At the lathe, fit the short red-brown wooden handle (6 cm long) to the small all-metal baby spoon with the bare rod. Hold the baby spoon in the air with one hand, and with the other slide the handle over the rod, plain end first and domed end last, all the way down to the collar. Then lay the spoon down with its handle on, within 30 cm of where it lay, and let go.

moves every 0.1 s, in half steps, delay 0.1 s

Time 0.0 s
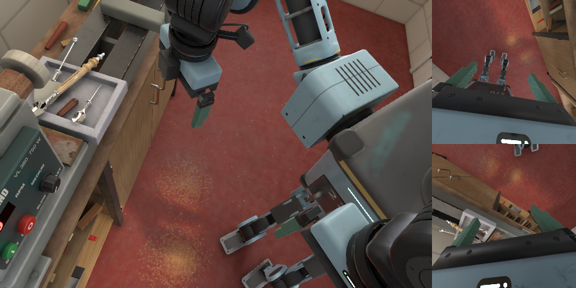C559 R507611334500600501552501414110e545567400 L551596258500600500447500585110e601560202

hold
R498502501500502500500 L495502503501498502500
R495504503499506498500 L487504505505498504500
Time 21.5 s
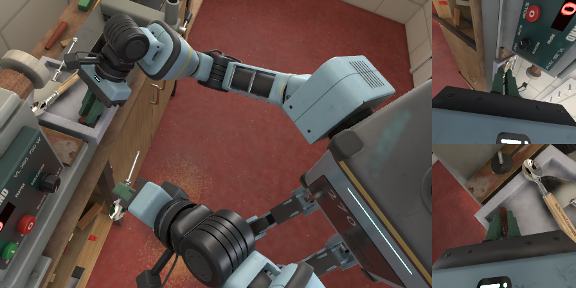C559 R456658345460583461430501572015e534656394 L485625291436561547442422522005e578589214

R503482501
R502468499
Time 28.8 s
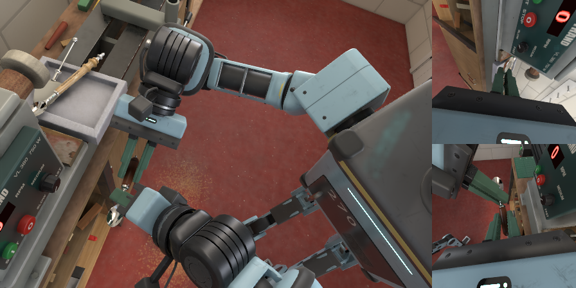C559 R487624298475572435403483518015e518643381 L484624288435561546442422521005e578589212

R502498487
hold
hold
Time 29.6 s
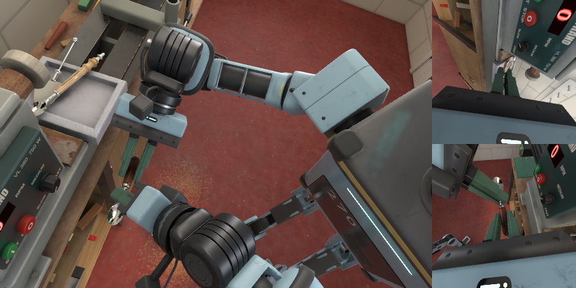C559 R488624299475571434403483519015e519643382 L485624290435561546442422522005e578589213

R501502506
R501502506
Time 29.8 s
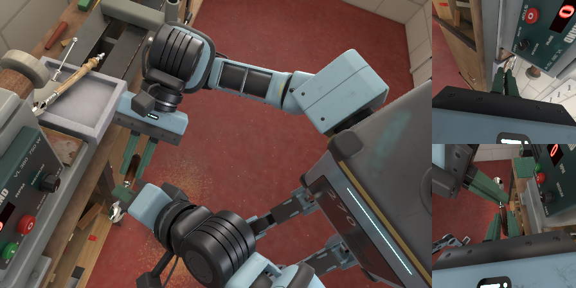C559 R488624300475571434403483519015e519644383 L485625291436561546442422522005e578589213

R501500506
hold
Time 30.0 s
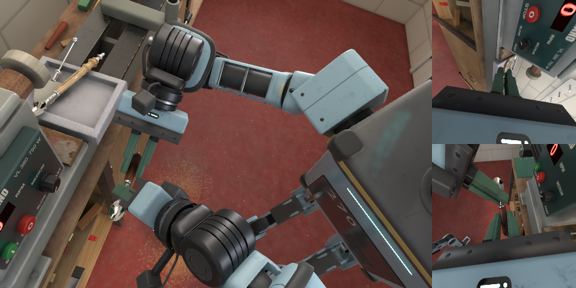C559 R488625300475570433403483519015e520644384 L485625291436561547442422522005e578589214

hold
hold
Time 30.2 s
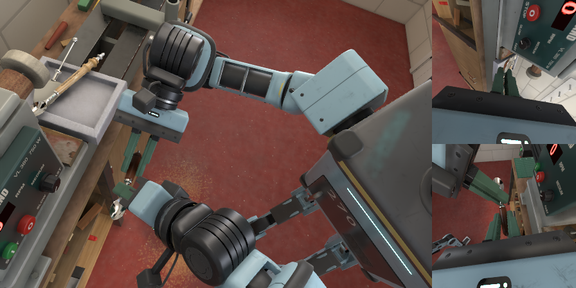C559 R488625301475570433403483519015e520644384 L485625292436561547442422522005e578589214

R499500498
R500500496 L499500498500500500525
hold
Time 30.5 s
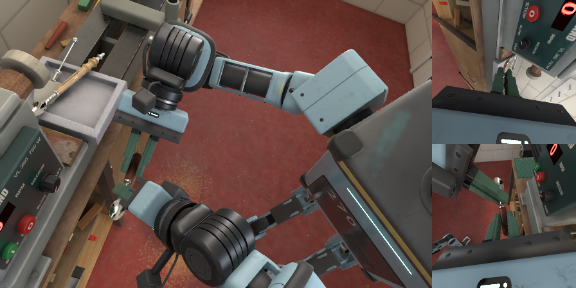C559 R488625300475570433403483519015e520644384 L485625291436561547442422522005e578589214

hold
hold
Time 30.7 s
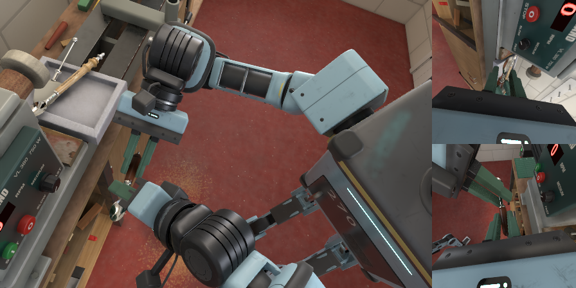C559 R488625300475570433403483518015e520644384 L485625291436561547442422522030e578589214

L503498501
L507494496
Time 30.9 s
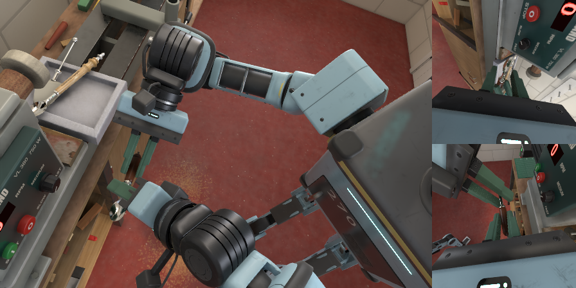C559 R488625300475570433403483518015e520644384 L485625291436561547442422522030e578589214

L511488491
L521480485
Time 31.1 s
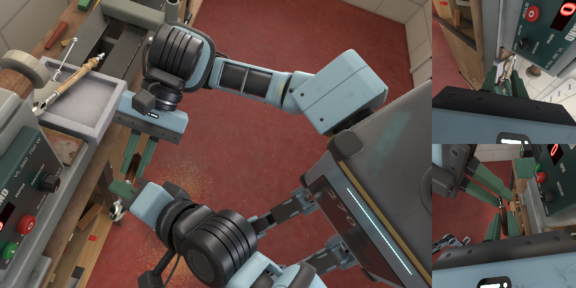C559 R488625300475570433403483518015e520644384 L486624291436561547442422522030e578589213

R499500503 L530474480
R496502509 L532470476
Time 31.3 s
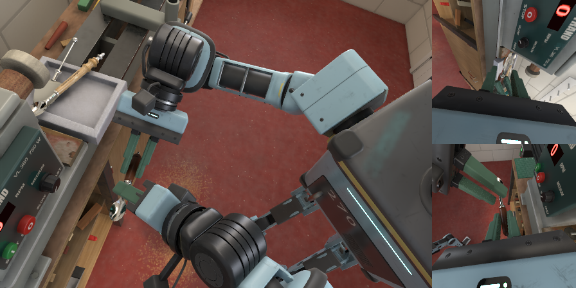C559 R488625300475570433403483518015e520644384 L489622289436561547442422522030e579587211

R491506517500502500500 L529472478
R486512531499504498500 L523480484
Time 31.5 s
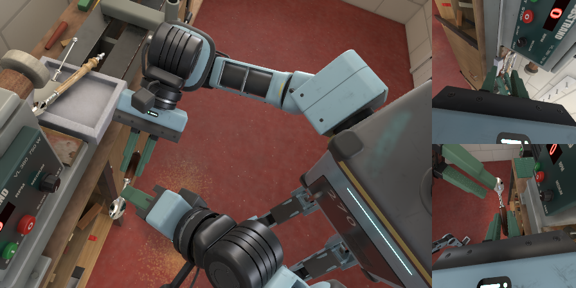C559 R487625301475570433403483518015e520644385 L492618286436560547442421522030e582585207

R478516545501506497500 L516486491
R470522559501506497500 L507492496
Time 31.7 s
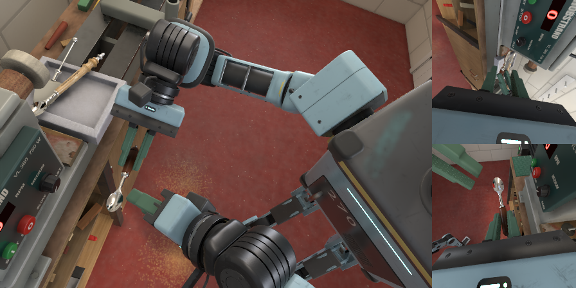C559 R486626305475570433403484520015e522645387 L494616285436561547442422521030e584583205

R465528571501508497500
R462532581501508497500
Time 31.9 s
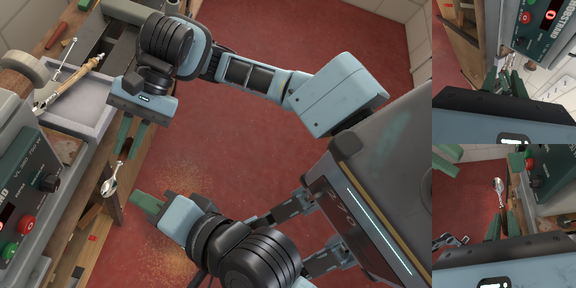C559 R481630314473571434404485523015e528646394 L495616284436561547442422522030e584582204

R457532585501508497500e537522527
R457532588501510497500
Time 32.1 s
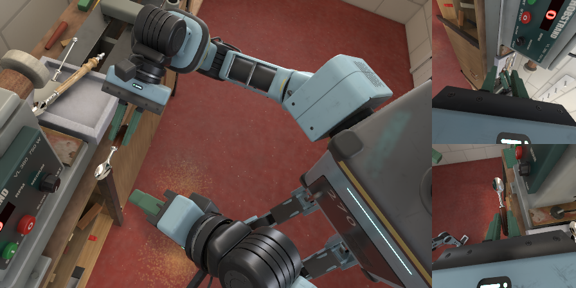C559 R478633321473571435404486525015e530647396 L495616284436561547442422522030e584582204

R457534588501510497500 L499500498
R457534588500510496500
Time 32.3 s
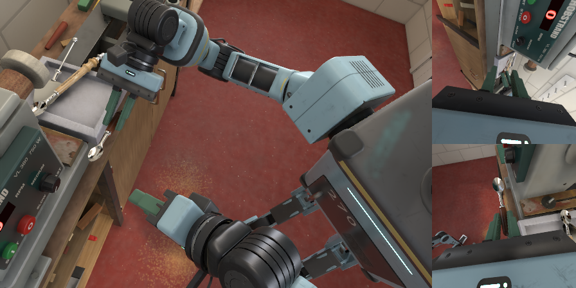C559 R474636331471571436405487529015e534650398 L495616284436561547442422522030e584582204

R456534586500508496500
R456534586501508497500
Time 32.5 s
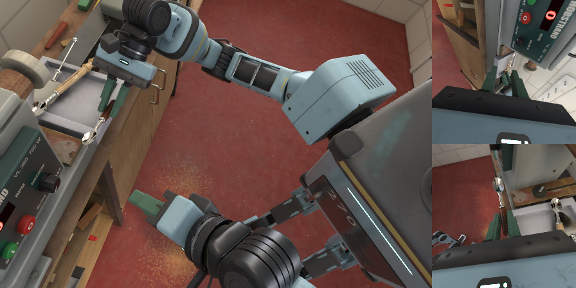C559 R469640340470571436406489532015e537652400 L495616284436561547442422522030e584582204

R459534584501510497500
R464536572501508497500
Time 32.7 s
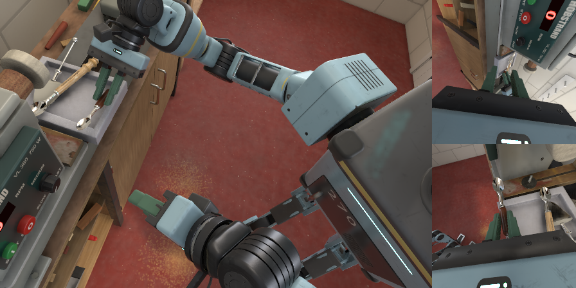C559 R465643350469571437407490534015e539652401 L495616284436561547442422522030e584582204

R470538552501506497500
R479538527502504499500
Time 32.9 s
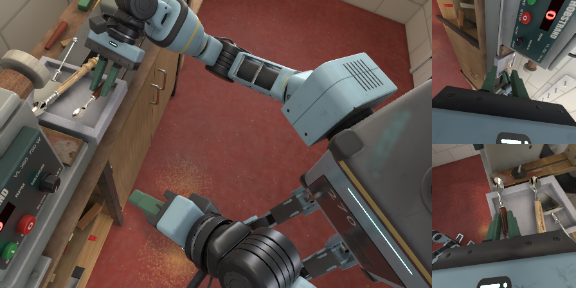C559 R461648358468572438408492537015e540653402 L495616284436561547442422522030e584582204

R488536507
R495528499
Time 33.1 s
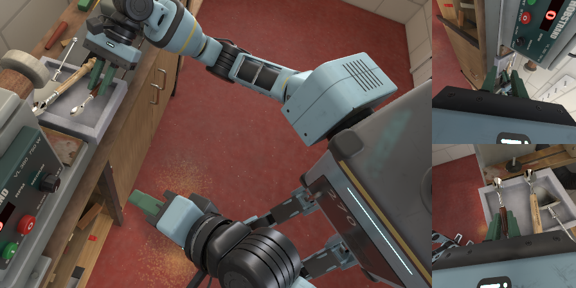C559 R459652359468572439408491538015e541655402 L495616284436561547442422522030e584582204

R497518495
R498512497
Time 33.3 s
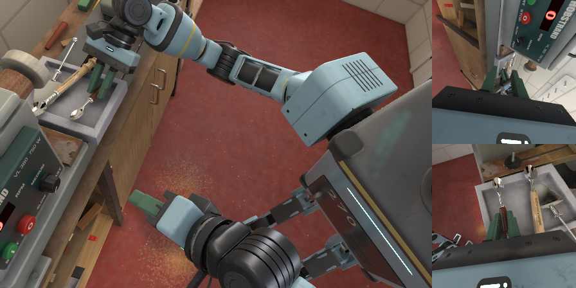C559 R459654359468572439408491538015e541655401 L495616284436561547442422522030e584582204

R498510497
R499506498
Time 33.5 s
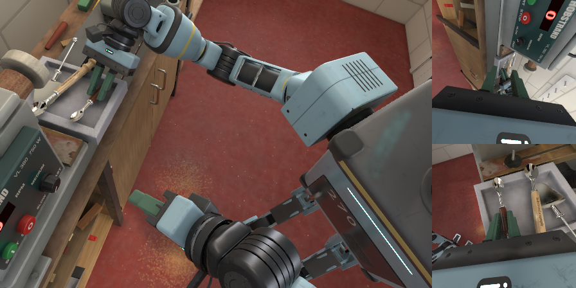C559 R459655359468572439408491538015e541656401 L495616284436561547442422522030e584582204

hold
hold
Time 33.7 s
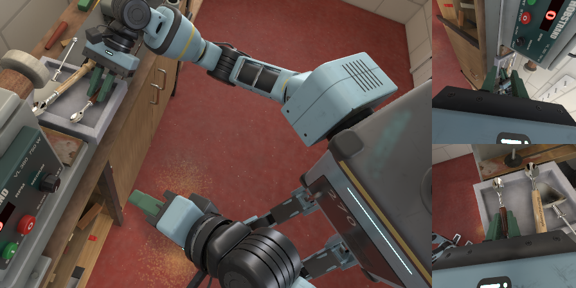C559 R459656359468572439408491538015e542656401 L495616284436561547442422522030e584582204

R500500500500500500511
hold
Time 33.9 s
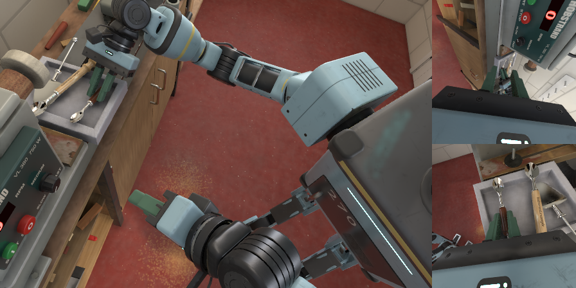C559 R459656359468572439408491538023e542656401 L495616284436561547442422522030e584582204

hold
hold
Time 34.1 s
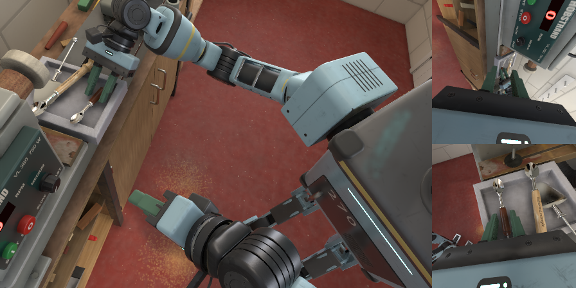C559 R459656359468572439408491538026e542656401 L495616284436561547442422522030e584582204

R501498502
R503494505
R506486510
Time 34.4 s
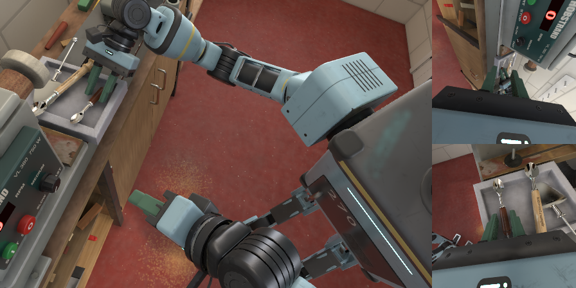C559 R459655359468572439408491538026e542656401 L495616284436561547442422522030e584582204

R511476519
R517466525500500500510
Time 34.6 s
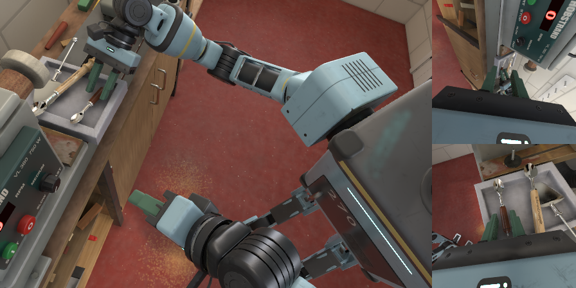C559 R459654360468572439408491538026e542656401 L495616284436561547442422522030e584582204

R529452522
R541442515
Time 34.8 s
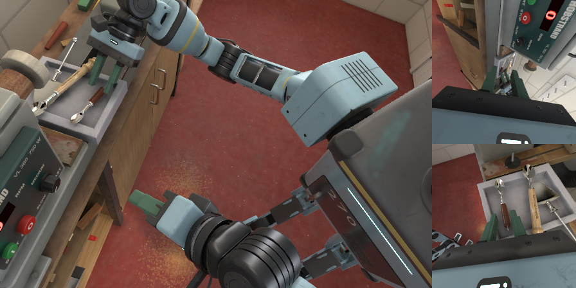C559 R462650363468572439408491538035e542655403 L495616284436561547442422522030e584582204

R543448502e508484518
R538458494e510480522
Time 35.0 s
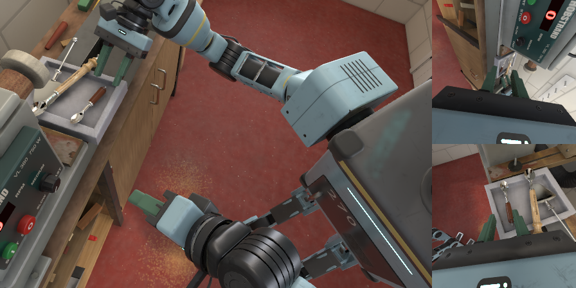C559 R466643364467572439408491538036e543653404 L495616284436561547442422522030e584582204

R527468491e507484517
R518478494
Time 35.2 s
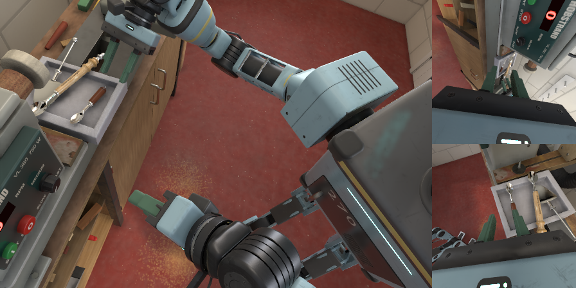C559 R470639363467572439408491538036e544651406 L495616284436561547442422522030e584582204

hold
R502498499
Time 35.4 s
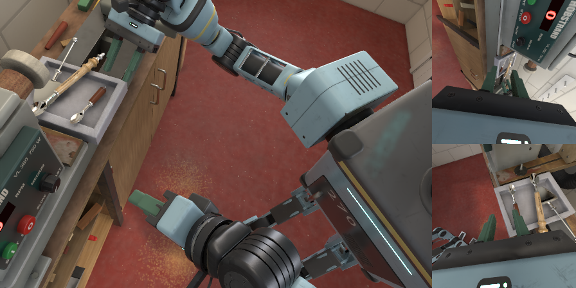C559 R472637363468572439408491538036e545650407 L495616284436561547442422522030e584582204

hold
hold
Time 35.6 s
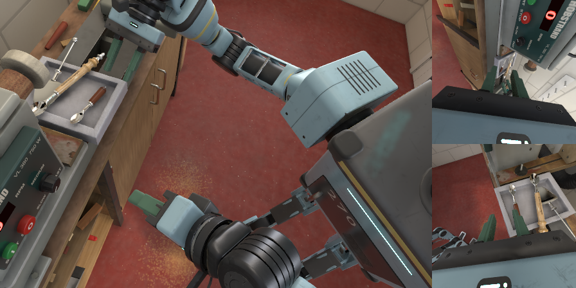C559 R472637363468572439408491538036e545650407 L495616284436561547442422522030e584582204

hold
hold
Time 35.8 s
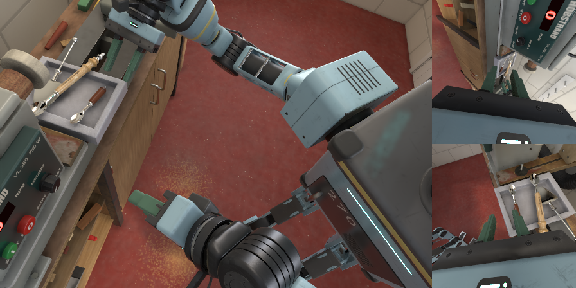C559 R472637363468572439408491538036e544650407 L495616284436561547442422522030e584582204

hold
hold
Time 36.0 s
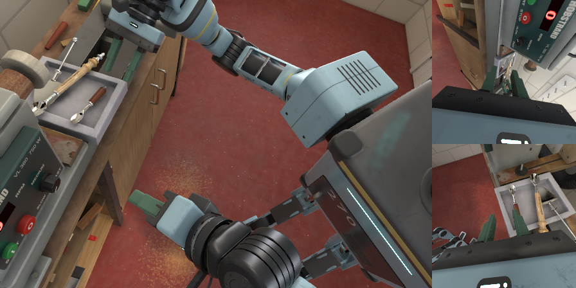C559 R472637363468572439408491538036e544650407 L495616284436561547442422522030e584582204

hold
hold
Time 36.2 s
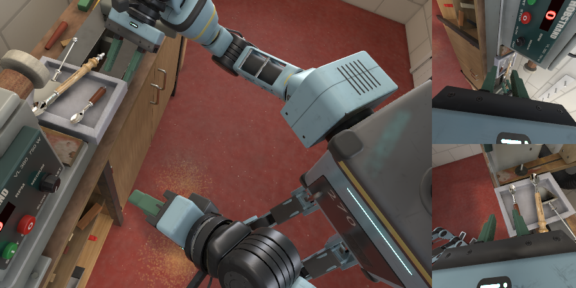C559 R472637363468572439408491538036e544650407 L495616284436561547442422522030e584582204

done
